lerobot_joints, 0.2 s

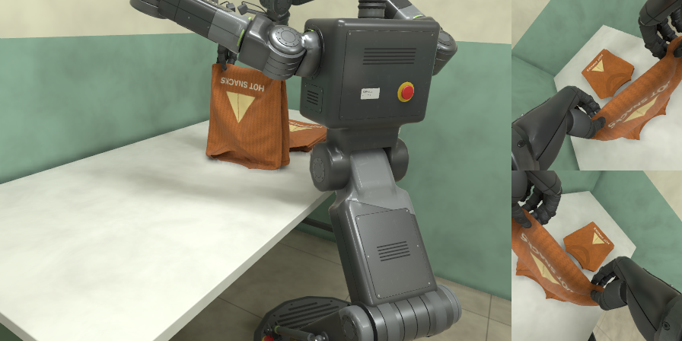R joints 130 -12 -95 97 109 -97 142, 291 125 316, -11 9 -99, 77 -62 -14, 3, tips 13 39 123, 22 57 126, 4 58 125, -13 53 122, -28 53 109. L joints 134 57 -124 103 124 -62 -25, 439 243 316, -7 12 -99, -49 86 14, 3, tips 20 -41 123, 21 -60 125, 4 -57 125, -13 -53 122, -28 -55 109. Torso joints 320. Base. Camera -857 608 481, 87 -33 -37, -34 -94 3
{"right_j1.pos": 129.6, "right_j2.pos": -12.3, "right_j3.pos": -95.1, "right_j4.pos": 96.6, "right_j5.pos": 108.6, "right_j6.pos": -96.9, "right_j7.pos": 142.0, "right_grip.pos": 4, "right_thumb_x.pos": 12.7, "right_thumb_y.pos": 38.9, "right_thumb_z.pos": 123.2, "right_index_x.pos": 22.3, "right_index_y.pos": 56.9, "right_index_z.pos": 125.5, "right_middle_x.pos": 4.1, "right_middle_y.pos": 57.9, "right_middle_z.pos": 125.2, "right_ring_x.pos": -12.5, "right_ring_y.pos": 53.4, "right_ring_z.pos": 122.1, "right_little_x.pos": -27.7, "right_little_y.pos": 53.5, "right_little_z.pos": 109.2, "left_j1.pos": 134.0, "left_j2.pos": 56.8, "left_j3.pos": -123.8, "left_j4.pos": 102.5, "left_j5.pos": 123.8, "left_j6.pos": -62.3, "left_j7.pos": -24.8, "left_grip.pos": 3, "left_thumb_x.pos": 20.1, "left_thumb_y.pos": -40.9, "left_thumb_z.pos": 122.8, "left_index_x.pos": 20.8, "left_index_y.pos": -59.9, "left_index_z.pos": 125.4, "left_middle_x.pos": 3.8, "left_middle_y.pos": -57.2, "left_middle_z.pos": 124.8, "left_ring_x.pos": -12.8, "left_ring_y.pos": -53.2, "left_ring_z.pos": 121.6, "left_little_x.pos": -27.6, "left_little_y.pos": -54.9, "left_little_z.pos": 109.2, "t1.pos": 320.3, "forward.pos": 0.0, "left.pos": 0.0, "turn_left.pos": 0.0}

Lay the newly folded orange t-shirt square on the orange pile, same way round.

{"right_j1.pos": 126.8, "right_j2.pos": -11.1, "right_j3.pos": -95.0, "right_j4.pos": 98.1, "right_j5.pos": 106.0, "right_j6.pos": -97.9, "right_j7.pos": 142.8, "right_grip.pos": 0, "right_thumb_x.pos": 17.7, "right_thumb_y.pos": 57.9, "right_thumb_z.pos": 115.3, "right_index_x.pos": 20.6, "right_index_y.pos": 44.6, "right_index_z.pos": 120.7, "right_middle_x.pos": 4.4, "right_middle_y.pos": 51.3, "right_middle_z.pos": 122.3, "right_ring_x.pos": -12.1, "right_ring_y.pos": 52.3, "right_ring_z.pos": 122.0, "right_little_x.pos": -27.7, "right_little_y.pos": 53.4, "right_little_z.pos": 109.2, "left_j1.pos": 132.5, "left_j2.pos": 55.5, "left_j3.pos": -123.9, "left_j4.pos": 102.3, "left_j5.pos": 123.3, "left_j6.pos": -60.4, "left_j7.pos": -24.5, "left_grip.pos": 0, "left_thumb_x.pos": 17.2, "left_thumb_y.pos": -56.1, "left_thumb_z.pos": 116.4, "left_index_x.pos": 20.3, "left_index_y.pos": -47.4, "left_index_z.pos": 120.8, "left_middle_x.pos": 4.8, "left_middle_y.pos": -53.2, "left_middle_z.pos": 122.5, "left_ring_x.pos": -12.7, "left_ring_y.pos": -52.9, "left_ring_z.pos": 121.5, "left_little_x.pos": -27.5, "left_little_y.pos": -54.9, "left_little_z.pos": 109.2, "t1.pos": 320.2, "forward.pos": 0.0, "left.pos": -0.1, "turn_left.pos": 0.0}
